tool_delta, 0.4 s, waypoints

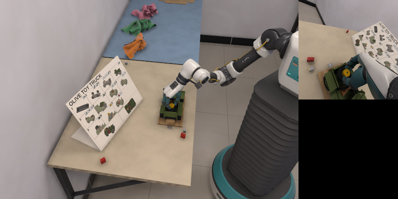R 110 986 969, 0 100 0, -90 1 -43, 22, tips 15 27 124, 23 64 125, 6 64 125, -10 40 66, -22 39 60. Base. Camera 1877, -1 70 72, 100 1 0

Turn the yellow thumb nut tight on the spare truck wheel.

R501500500500501551481t502519494i499491497m499492496r500500497l501500497 B500500500
